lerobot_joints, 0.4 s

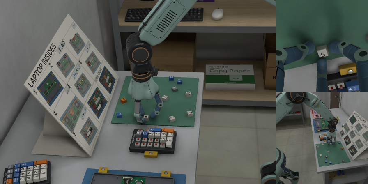R joints -11 42 91 -2 41 -118, 529 106 20, 0 0 -100, -65 76 0, 27, tips 0 -22 146, 18 11 147, -18 11 146. Torso joints 290. Base. Camera 338 1250 960, 14 -80 -59, -99 -12 -8
{"j1.pos": -11.0, "j2.pos": 41.6, "j3.pos": 90.6, "j4.pos": -2.0, "j5.pos": 41.2, "j6.pos": -118.3, "grip.pos": 19, "thumb_x.pos": 0.0, "thumb_y.pos": -21.5, "thumb_z.pos": 146.3, "index_x.pos": 18.3, "index_y.pos": 11.0, "index_z.pos": 147.0, "middle_x.pos": -18.5, "middle_y.pos": 10.6, "middle_z.pos": 146.3, "t1.pos": 289.8, "forward.pos": 0.0, "left.pos": 0.0, "turn_left.pos": 0.0}

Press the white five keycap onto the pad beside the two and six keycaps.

{"j1.pos": -11.0, "j2.pos": 41.5, "j3.pos": 90.6, "j4.pos": -2.0, "j5.pos": 41.2, "j6.pos": -118.3, "grip.pos": 8, "thumb_x.pos": 0.0, "thumb_y.pos": -14.2, "thumb_z.pos": 146.3, "index_x.pos": 11.1, "index_y.pos": 6.2, "index_z.pos": 146.4, "middle_x.pos": -11.7, "middle_y.pos": 7.2, "middle_z.pos": 146.4, "t1.pos": 289.8, "forward.pos": -0.1, "left.pos": 0.0, "turn_left.pos": 0.0}
